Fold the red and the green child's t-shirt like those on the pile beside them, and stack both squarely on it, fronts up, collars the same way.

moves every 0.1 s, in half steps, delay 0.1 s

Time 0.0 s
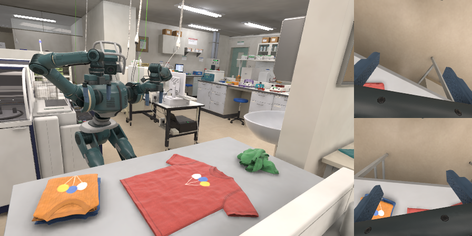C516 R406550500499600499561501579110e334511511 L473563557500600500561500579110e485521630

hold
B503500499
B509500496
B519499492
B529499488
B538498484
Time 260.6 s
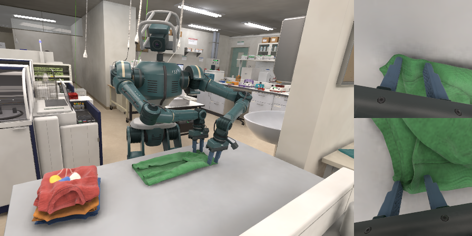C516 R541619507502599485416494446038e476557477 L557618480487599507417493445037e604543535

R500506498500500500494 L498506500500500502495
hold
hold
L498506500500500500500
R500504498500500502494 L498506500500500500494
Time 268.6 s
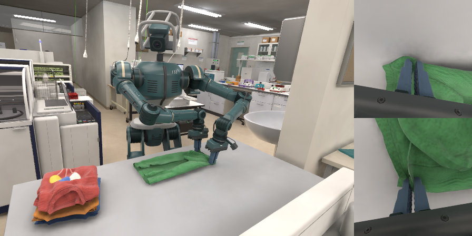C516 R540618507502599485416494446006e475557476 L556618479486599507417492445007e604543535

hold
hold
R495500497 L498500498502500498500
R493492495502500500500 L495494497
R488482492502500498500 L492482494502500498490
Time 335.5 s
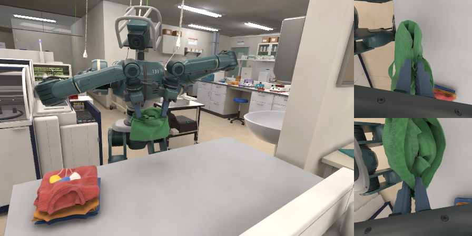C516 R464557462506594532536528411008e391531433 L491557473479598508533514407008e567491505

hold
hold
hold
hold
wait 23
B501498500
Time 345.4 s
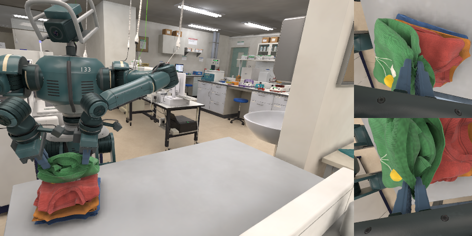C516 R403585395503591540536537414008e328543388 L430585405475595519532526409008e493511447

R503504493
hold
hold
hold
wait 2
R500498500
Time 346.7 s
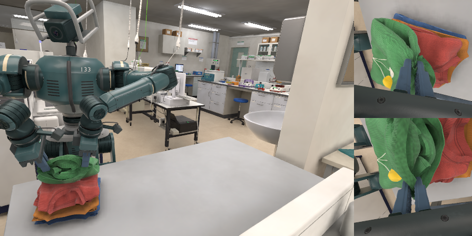C516 R403585394503591541536537415008e329543388 L430585404474595519532527409008e493512447

R501504496500500502500 L503502495
R504506491502500502500 L504506491502500502500
R507508486502500502500 L505510487504500501500
R507512484504500501500 L507512484504500501500
R506516482504500501500 L506514482505500503500
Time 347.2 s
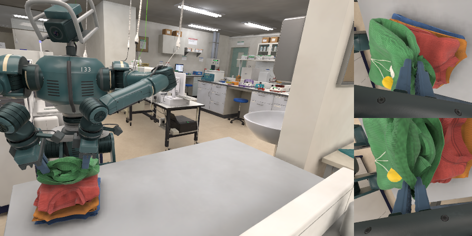C516 R404587391502590543535539415008e331543388 L431587401474594522531530410008e491514445

R506518482504498501500 L506516482505500503500
R507518484505498503500 L507518484507500503500
R505518487505500503500 L505518487
R506520488504500501500 L504520489504500501500
R504522491 L504522489
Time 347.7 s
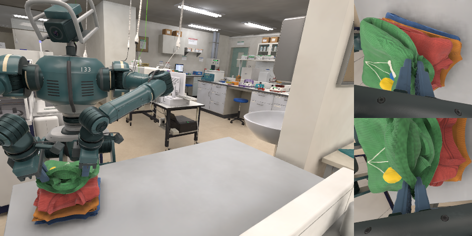C516 R405591387500588547535544417008e335545388 L433591398472592526530534411008e488518442

R504524491502500502500 L504524491504500501500
R502524491502500502500 L503524493
R503522493502498502500 L503522495502500502500
R501518496 L501518496
R502514498502500500500 L500514498
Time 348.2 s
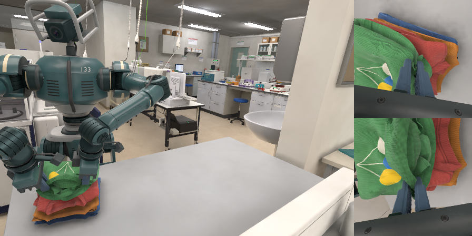C516 R406598385499587549535546419008e338547389 L433598396471591529530537412008e486523440

R500508500 L500508498502498500500
hold
L500500500500500500500
hold
hold
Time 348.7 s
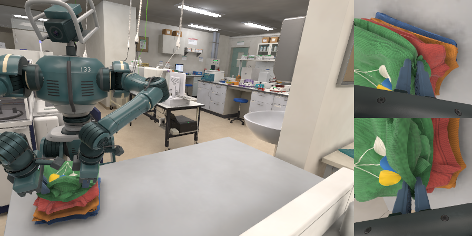C516 R406599385499587549535546419008e338547389 L433599396471591529530537412008e486523440

hold
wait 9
R500504500494500499500 L500504500496500499500
R500506500487500497500 L500508500491498496500
R500508502484502493500 L500508502487498495500
R498508502482502492500 L500506502487498495500
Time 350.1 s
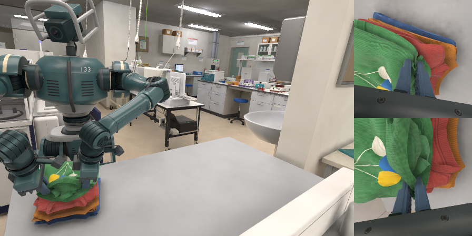C516 R406599385501590544535541416008e335547389 L433600396472593525531533411008e488522441

R500508502482502494500 L500508502487498495500
R500508502484500493500 L498510500487500495500
R500508502484500493500 L500510500487500495500
R500508502484502493500 L500508500488498494500
hold
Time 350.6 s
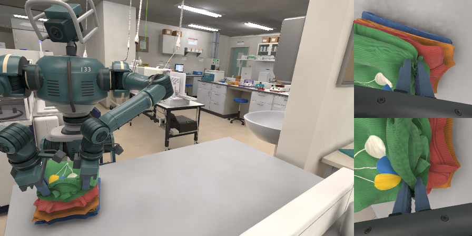C516 R406602386508596527536523410007e329548389 L433602396477597511533519407008e490520443

R500502500496500499500
hold
R500502500
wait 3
R500502500
R500504500 L500504500
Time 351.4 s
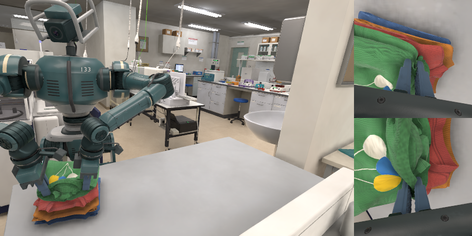C516 R406602386508596526536521409007e329548389 L433602396477597511533518408008e490520443

R500504500500500500510 L500504500498500500507
R502502498500500500508 L502502498
R503502495500500500510 L503500495500500500506
R503500493 L503500493
R503500493500500500507 L501502494500500500505
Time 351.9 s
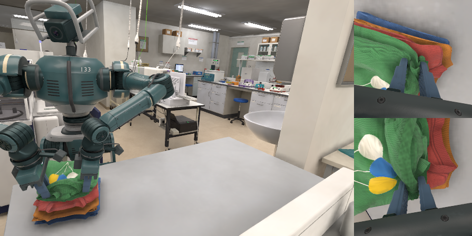C516 R407602385508596526536521409020e329548389 L434602395477597511533518407020e490520443

R503500493 L501502494
R503500495500500500504 L501502494500500498505
R501500496 L501502496
R501500494500500500505 L503502495500500500505
R503502493 L503502495
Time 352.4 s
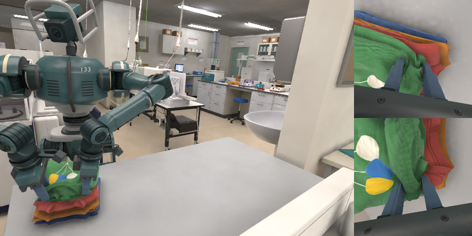C516 R407602383508596526536521409035e330548389 L434603394478597510533518407035e489520443

R503504495500500500505 L503502493500500500505
R503504495 L501502494
R503504495500500500505 L501504496500500500505
R503504495 L501504496
R503504495498500500505 L503502495500500500505
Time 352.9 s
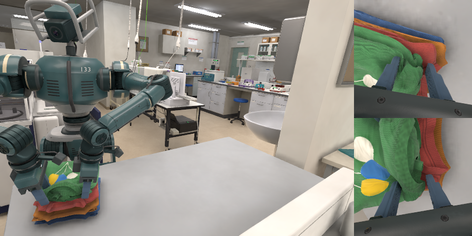C516 R408603382508596526536522409045e331548389 L435603392478597510533518407045e488521442

R501504496 L501502494
R503504495500500500505 L501504496500500500505
R503504495 L501502496
R503504495500500498505 L503502495500500500505
R501504496 L501502494
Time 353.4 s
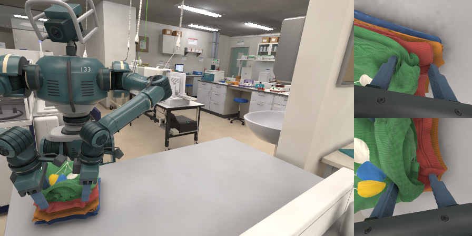C516 R408604381508596526536521409060e332548389 L435603391478597511533518407060e488522442

R501504496500500500500 L501504496
hold
hold
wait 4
R500496498 L500496498498500500500
R500490498498500498500 L502490498
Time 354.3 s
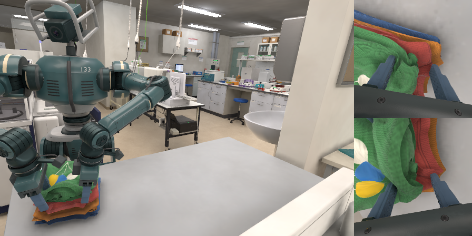C516 R409604380508596526536521409060e333548389 L435603390477597510533518407060e488522441

R499482496496502499500 L502484498498500498500
R499478496495502497500 L502478498495498497500
R500472498495500497500 L502474498
R500470500493500497484 L502472500496500499484
R503470503493500497500 L501472504496500499500
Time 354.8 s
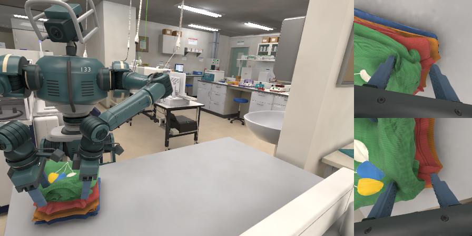C516 R408598380510597522536517408060e330545388 L436598390479597507534515407060e489518443

R504472507493500497472 L502470508496500499472
R505474511 L505474511496500499500
R505478515496500499484 L507478515496500499484
R505484513496500499500 L507484513498500498500
R504490509 L504490509
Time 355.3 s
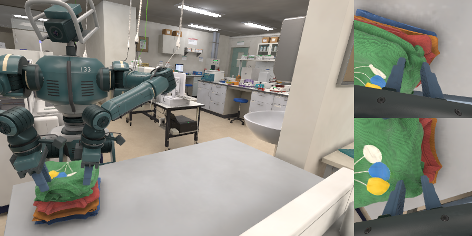C516 R410591383512598516536511407026e329542388 L437591393480598503534510407026e493513446

R501494506
L500498502
R500500500
hold
hold
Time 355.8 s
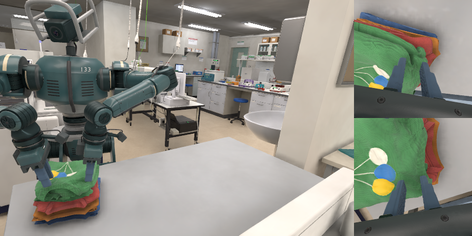C516 R410591383512598516536511407026e329542387 L437590393480598503534510407026e493513447

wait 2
L500502500
R499504504 L497506505
R495508507 L495508507500500500503
R490514512 L494514512
R489518515500502498503 L493518516
R490524512 L493524514
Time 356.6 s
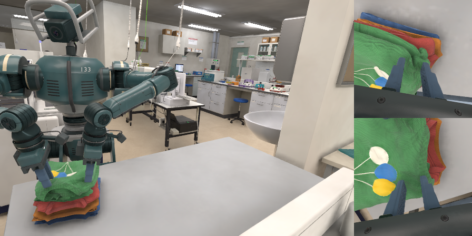C516 R408593386513598516536510407029e327544388 L436593396480598503534510407029e493514447

R492526508 L494526510
R495528503 L497530507
R498530500 L498530502
R502528498 L502526498
R503524495 L503524493
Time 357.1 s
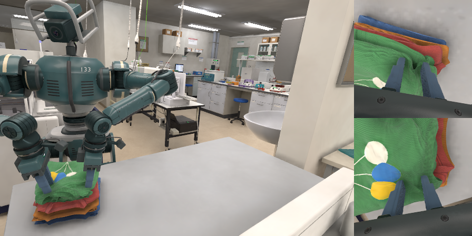C516 R407600386513598516535510407029e326547389 L435600397480598503534510407029e493517446

R503520493 L503520493
R501516496 L503514495
R502510498 L502508498
hold
R500504498
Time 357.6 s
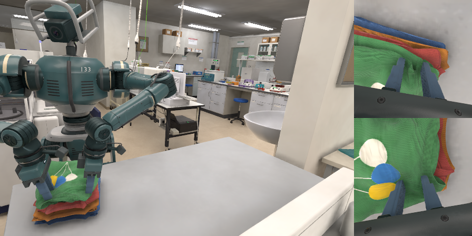C516 R408603386513598516536510407029e327548390 L436603396480598503534510407029e492519446

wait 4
R500500500
hold
hold
hold
R500504498500500500503 L500502498500500498503
L500502498502500500500
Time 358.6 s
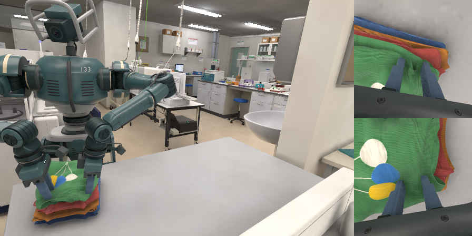C516 R408603385513598516536510407031e327548389 L436603396480598503534510407029e492519445

R500506498502500502500 L502504500502500502505
L502504500502500502500
R500504498502500502503 L502504498504500501507
R500504498502500502500
R500504498502498502503 L500504498504500501500
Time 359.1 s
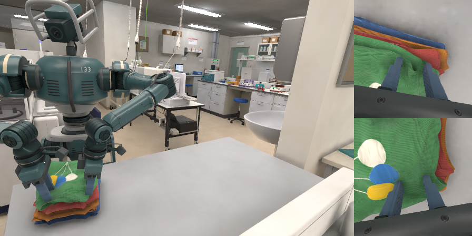C516 R408603385512598518536512407034e327548389 L436604396479598506534513407036e492520445

R499506496502498502500 L502504498504500501500
R499506496503500503500 L502504498504500501504
R499506496503500503500 L502504498
R499506496502500502504 L502504498504500501500
R501506496504500501500 L502504498
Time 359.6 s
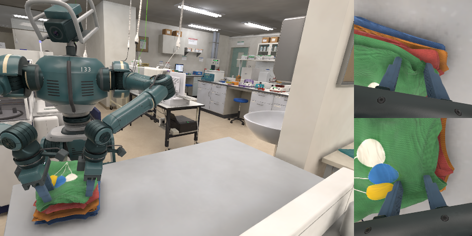C516 R408604384511597520536515408041e329548389 L436604395478597509534516407040e491521444

R501506496504500501505 L501506496504500501507
R501508496502500502500 L503506495
R499508496502500502507 L503506497504502501506
R501506496502498502500 L503504495
R501506494502498502507 L503506495502500502507
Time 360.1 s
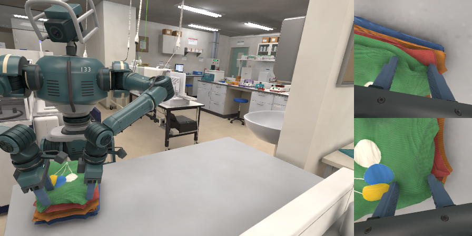C516 R408604383510597523536518409052e330549389 L437605394477597512533519408052e490523443

R502508491503500503500 L505506495502500502500
R503508493 L505504493
R501506496502500502500 L503504495502500500500
hold
hold
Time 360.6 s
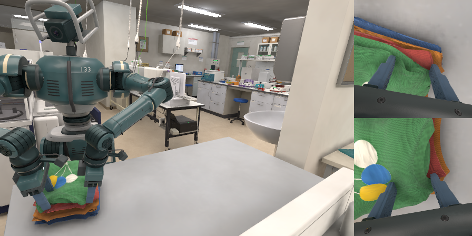C516 R409605382509596525536521409059e332549389 L438605393476596514533521408059e489524443

hold
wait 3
R499496496498500498500 L502492498498500498500
R499486496494500499500 L503482497495500497500
R499472494491500498500 L503468497491500496500
R499460496491500496500 L504456499489500496500
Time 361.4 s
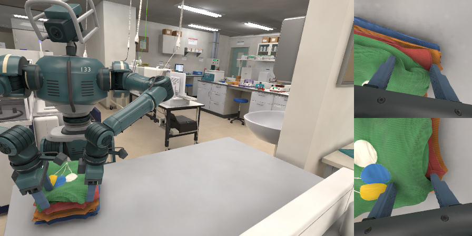C516 R409601381510597521536516408059e331547389 L438601393478597510533516407059e491521444

R500448498491502498500 L504446501491500496500
R500442502492502500503 L507442503493500495503
R501440504494500499500 L507440505495500497500
R501442506494500499500 L510440508495498497500
R504442507494500499500 L510440510495500497500
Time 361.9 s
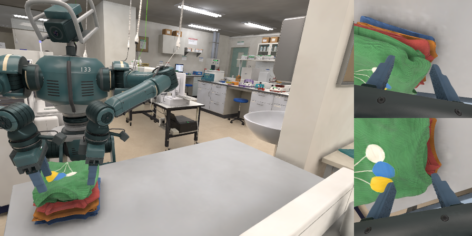C516 R409587382511598515536510407062e329540387 L440586393481598504534510407062e494511448

R504442509494500499500 L513440513495500497500
R507440513494500499500 L516440515495500497500
R507442515494500499500 L516442517495500495500
R508442517494500499500 L517442521495500495500
R509444521494500499500 L517444523495500497500
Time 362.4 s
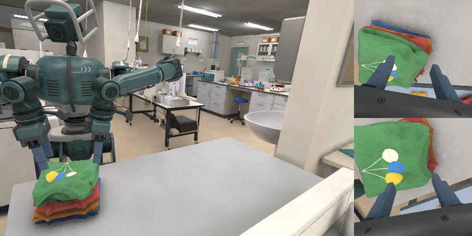C516 R411569386512599508536503407062e331533386 L445569398485599498535503406062e499503456

R509448521494500499500 L519450522495500497500
R508456519496500499500 L517456521497500497500
R507466515 L512466516498500498500
R505478511498500500500 L509478512e504484518
R502490508 L504490507500500498500e500488508
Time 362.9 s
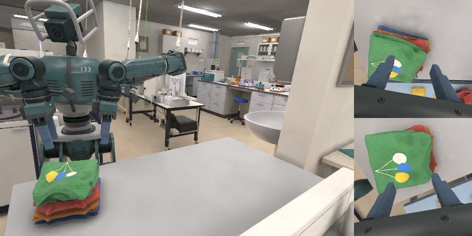C516 R413560390513599505535500406062e334527385 L448560403487599495535500406062e502497464

R500496502
hold
hold
R495500507500500500503 L502498508500498500503
R489498515500500500505 L502496520500500500505
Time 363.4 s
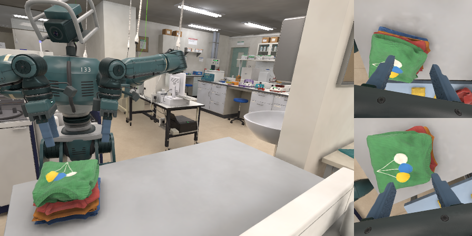C516 R413560390513599504535500407062e334527385 L448559403488599495535500406065e502497464

R481494525 L506494534500500500500
R475492532498500502507 L506492544502500498500
R470490540499500504500 L506490554
R467488544501500504510 L507490560502500498505
R465488547500500502500e475474499 L508490564502500498500
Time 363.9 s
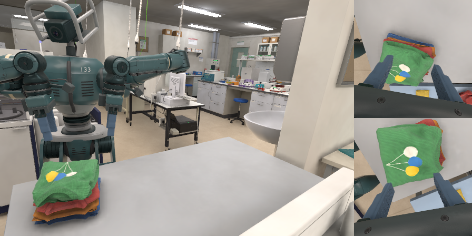C516 R405557401511599504535500406072e330526385 L450557417489599496535500406072e507496473

R463490547498500502500e476466501 L508488564
R463490547499500504500e484478502 L508488564502500498500
R465490547501500504505e486490501 L508490562502500498505
R465488547501500504500e488490501 L508490562503500497500
R465488547e490486502 L508488562
